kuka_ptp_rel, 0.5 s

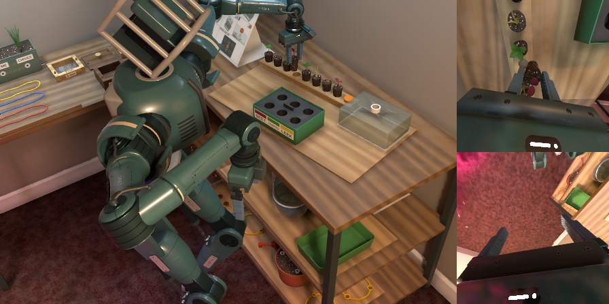R joints 126 60 -100 122 -64 98 -118, 344 -234 301, 0 0 -100, 0 100 0, 110. L joints 82 106 -89 88 -87 83 -63, 265 642 129, 1 0 -100, -71 -70 0, 33. Torso joints 387. Base. Camera 617 -1012 1191, -27 69 -67, 95 31 -7

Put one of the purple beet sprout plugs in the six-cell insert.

R: PTP_REL {A1 -0.09, A2 0.05, A3 -0.06, A4 0.08, A5 -0.11, A6 -0.09, A7 -0.01}
L: PTP_REL {A1 1.83, A2 7.21, A3 2.12, A4 27.33, A5 -1.11, A6 3.12, A7 20.29}
L: GRIP(32.2)
SET_torso({t1 0.8})
